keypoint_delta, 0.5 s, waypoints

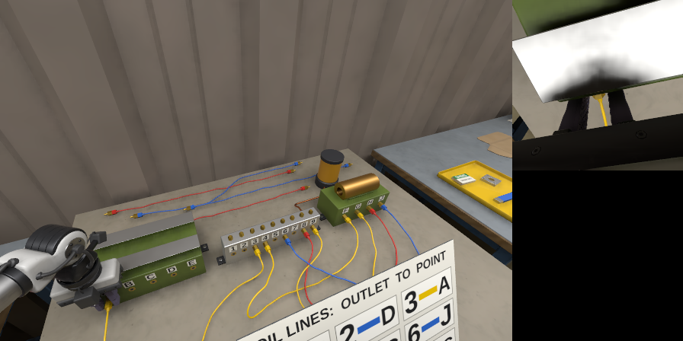R -346 573 243, -1 100 1, 93 0 36, 23. Base. Camera 626, 0 61 79, 100 0 0

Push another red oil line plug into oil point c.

R499420507499499486488501505 B500500500
